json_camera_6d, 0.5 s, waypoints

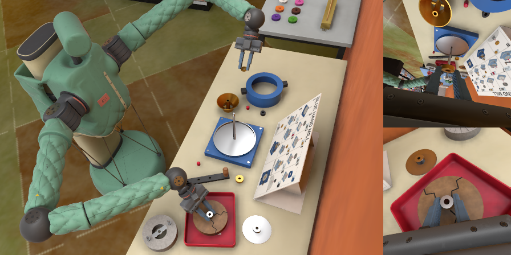R 71 346 1282, 63 73 26, -61 68 -41, 25. L 233 -270 1437, -19 96 21, 91 25 -32, 25. Base. Camera 1288, -12 -59 -80
{"right": {"position": [0.071, 0.346, 1.282], "rotation": [0.476, -0.099, -0.874, -0.611, 0.677, -0.410], "gripper": 0.025}, "left": {"position": [0.233, -0.270, 1.437], "rotation": [0.360, -0.128, 0.924, 0.914, 0.246, -0.322], "gripper": 0.025}, "base": [0.000, 0.000, 0.000]}

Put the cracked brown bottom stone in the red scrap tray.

{"right": {"position": [0.072, 0.349, 1.286], "rotation": [0.463, -0.102, -0.880, -0.619, 0.673, -0.404], "gripper": 0.051}, "left": {"position": [0.233, -0.271, 1.437], "rotation": [0.366, -0.129, 0.922, 0.912, 0.249, -0.327], "gripper": 0.000}, "base": [0.000, 0.000, 0.000]}
